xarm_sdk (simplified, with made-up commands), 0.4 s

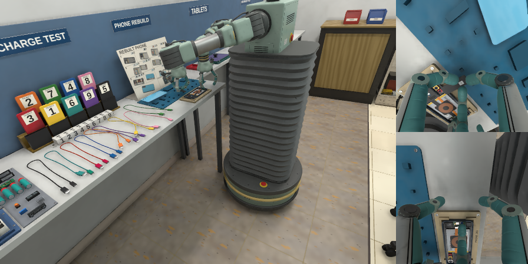R 360 106 835, 0 -10 -99, -87 50 -5, 73, tips 0 -45 146, 39 22 146, -38 22 147. L 457 260 837, 10 -2 -100, 99 -8 10, 16, tips 0 16 132, 14 -7 132, -14 -7 132. Base. Camera -328 1200 1310, 49 -68 -54, -84 -54 -8
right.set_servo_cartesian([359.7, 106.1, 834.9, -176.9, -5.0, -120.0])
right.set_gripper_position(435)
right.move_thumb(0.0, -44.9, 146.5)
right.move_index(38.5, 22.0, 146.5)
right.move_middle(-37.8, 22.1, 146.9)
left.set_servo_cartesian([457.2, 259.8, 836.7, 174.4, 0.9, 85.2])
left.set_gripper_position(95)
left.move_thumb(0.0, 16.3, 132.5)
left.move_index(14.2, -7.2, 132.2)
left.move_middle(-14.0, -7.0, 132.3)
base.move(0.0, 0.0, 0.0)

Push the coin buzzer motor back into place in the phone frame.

right.set_servo_cartesian([360.4, 102.5, 834.6, -176.9, -5.0, -120.0])
right.set_gripper_position(424)
right.move_thumb(0.0, -45.2, 146.5)
right.move_index(38.8, 22.0, 146.6)
right.move_middle(-35.6, 19.9, 145.8)
left.set_servo_cartesian([457.2, 259.7, 836.8, 174.4, 0.9, 85.2])
left.set_gripper_position(7)
left.move_thumb(0.0, 14.1, 131.0)
left.move_index(9.6, -5.9, 129.8)
left.move_middle(-9.0, -5.0, 129.7)
base.move(-0.1, 0.0, 0.0)
